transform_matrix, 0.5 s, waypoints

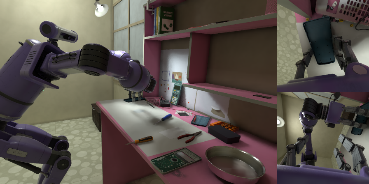R 570 -157 187, 0 100 0, 0 0 -100, 96. L 664 -26 22, 0 0 -100, 17 -99 0, 73. Camera 148 -1121 328, 44 87 -21, 89 -45 2
right matrix: 1.000 0.001 0.002 0.570 -0.002 -0.004 1.000 -0.157 0.001 -1.000 -0.004 0.187; gripper: 0.096
left matrix: 0.985 0.170 -0.003 0.664 0.170 -0.985 0.001 -0.026 -0.003 -0.002 -1.000 0.022; gripper: 0.073

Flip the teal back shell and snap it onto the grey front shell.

left matrix: 0.985 0.170 -0.003 0.664 0.170 -0.985 0.001 -0.026 -0.002 -0.002 -1.000 0.023; gripper: 0.065
